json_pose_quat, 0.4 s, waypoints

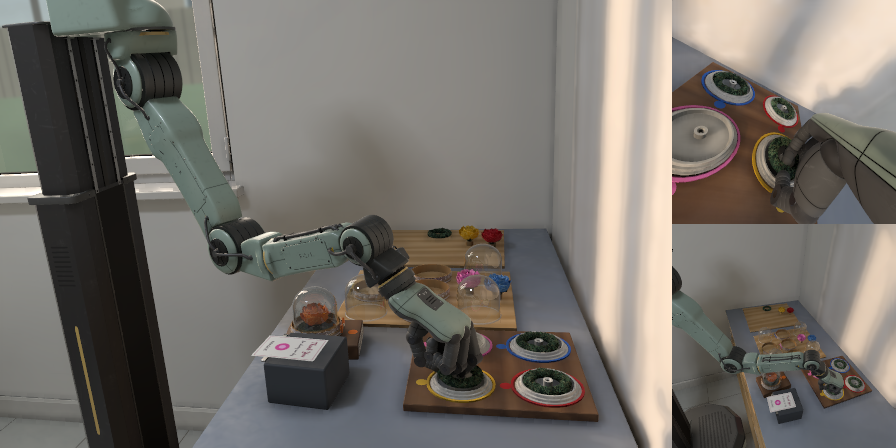R 703 -294 30, 0 0 -100, 93 -36 0, 3, tips 22 39 129, 25 69 131, 8 54 78, -13 51 69. Base. Camera 750 -1186 550, -22 94 -27, 97 21 -8
{"arm": {"position": [0.703, -0.294, 0.030], "rotation": [0.001, 0.823, 0.568, 0.002], "gripper": 0.003, "thumb": [0.022, 0.039, 0.129], "index": [0.025, 0.069, 0.131], "middle": [0.008, 0.054, 0.078], "ring": [-0.013, 0.051, 0.069]}, "base": [0.000, 0.000, 0.000]}

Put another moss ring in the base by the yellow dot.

{"arm": {"gripper": 0.006, "thumb": [0.023, 0.037, 0.129], "index": [0.025, 0.071, 0.131]}, "base": [0.000, 0.000, 0.001]}
